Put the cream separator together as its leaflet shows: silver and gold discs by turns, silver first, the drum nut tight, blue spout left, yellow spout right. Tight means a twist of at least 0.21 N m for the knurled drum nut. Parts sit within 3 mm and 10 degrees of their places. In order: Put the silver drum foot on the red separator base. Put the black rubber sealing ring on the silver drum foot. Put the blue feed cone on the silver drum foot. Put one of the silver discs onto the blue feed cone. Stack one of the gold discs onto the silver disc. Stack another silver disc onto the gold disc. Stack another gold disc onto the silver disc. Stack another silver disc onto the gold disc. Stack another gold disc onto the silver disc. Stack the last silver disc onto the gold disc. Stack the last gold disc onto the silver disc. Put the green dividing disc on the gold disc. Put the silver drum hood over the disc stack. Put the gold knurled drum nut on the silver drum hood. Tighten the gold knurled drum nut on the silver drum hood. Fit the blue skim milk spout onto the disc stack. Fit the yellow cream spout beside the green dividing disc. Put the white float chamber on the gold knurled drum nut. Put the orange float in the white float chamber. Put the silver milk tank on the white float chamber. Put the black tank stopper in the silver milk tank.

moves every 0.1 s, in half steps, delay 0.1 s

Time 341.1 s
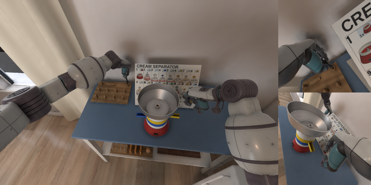C550 R555648348500600500443500582004t524541633i527576635m509554592e579639226 L461666440500600502482502402012t522460653i534430654m509427654e382594326

L500396500e477454514
L500392500e483450514
L501392498e487450512
L503392497e487448512
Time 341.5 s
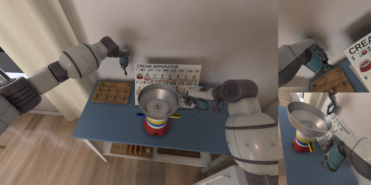C550 R555648348500600500443500582004t524541633i527576635m509554592e579639226 L461643440500600502482502402012t522460653i534430654m509427654e377584328

L505396491e489450512
L509396484e489452509
L515396473e489452506
L524408457e488460505
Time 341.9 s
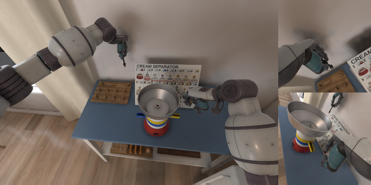C550 R555648348500600500443500582004t524541633i527576635m509554592e579639226 L463621437500600502482502402012t522460653i534430654m509427654e374574330

L531418443499502502500e486466504
L538434429499504502500e487474502
L544448419498506499500e489482501
L548466412498506499500e493492499
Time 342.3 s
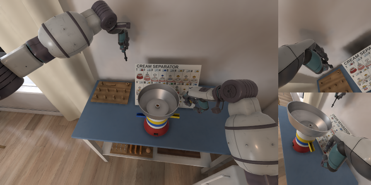C550 R555648348500600500443500582004t524541633i527576635m509554592e579639226 L470604424500600502480502402012t522460653i534430654m509427654e371568330

L550480409497506500500e497498500
L552492407497506500500e503502500
L552500407497506500500e507506501
L553500406499506502500e510506501
